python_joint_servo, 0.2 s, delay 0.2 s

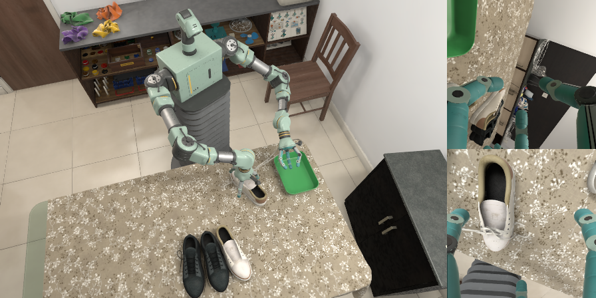R joints 90 19 -113 78 -108 80 -30, 557 -106 211, -1 -1 -100, -40 -92 1, 142, tips 0 -82 147, 71 41 146, -71 41 146. L joints 45 40 -65 93 17 -27 -74, 663 139 236, 82 -45 -36, 57 54 61, 55, tips 0 35 147, 31 -18 146, -31 -18 147. Torso joints 498. Base. Camera 994 -568 1564, -41 32 -85, 64 77 -1
right.servo_j([1.568, 0.329, -1.978, 1.369, -1.886, 1.398, -0.532])
right.gripper.move(0.142)
right.move_thumb(0.000, -0.082, 0.147)
right.move_index(0.071, 0.041, 0.146)
right.move_middle(-0.071, 0.041, 0.146)
left.servo_j([0.783, 0.695, -1.141, 1.619, 0.294, -0.475, -1.287])
left.gripper.move(0.055)
left.move_thumb(0.000, 0.035, 0.147)
left.move_index(0.031, -0.018, 0.146)
left.move_middle(-0.031, -0.018, 0.147)
torso.move(0.498)
base.move(0.000, 0.000, 0.000)

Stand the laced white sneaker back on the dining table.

right.servo_j([1.456, 0.139, -1.995, 1.033, -1.826, 1.340, -1.038])
left.servo_j([0.783, 0.695, -1.141, 1.621, 0.293, -0.476, -1.287])
